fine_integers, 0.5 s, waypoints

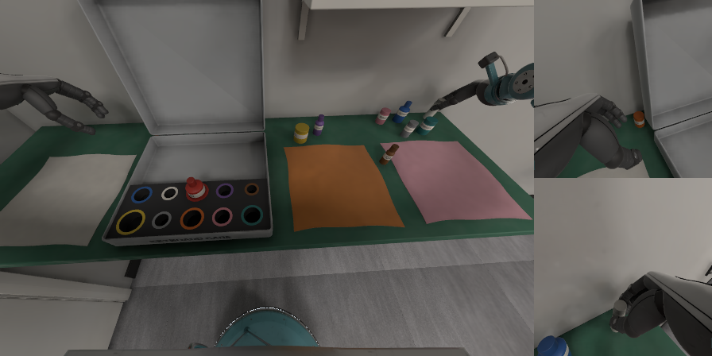R 744 -538 56, 43 36 -83, 64 -77 0, 16, tips 16 31 124, 21 62 125, 3 61 125. L 583 393 123, 8 -49 -87, -99 -17 0, 53, tips 15 -13 124, 21 -81 125, 4 -81 126. Base. Camera 235 0 373, 59 0 -81, 0 -100 0
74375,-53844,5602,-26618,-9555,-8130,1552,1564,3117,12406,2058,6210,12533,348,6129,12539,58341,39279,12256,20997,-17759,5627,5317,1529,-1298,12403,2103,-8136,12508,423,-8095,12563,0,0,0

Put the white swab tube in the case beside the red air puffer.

68786,-53882,8078,-26313,-10153,-8050,121,1563,3817,12306,2058,5710,12433,448,5829,12439,58329,39278,12266,20997,-17759,5629,5354,1544,-1268,12404,2100,-8157,12509,425,-8087,12567,1,-17,0
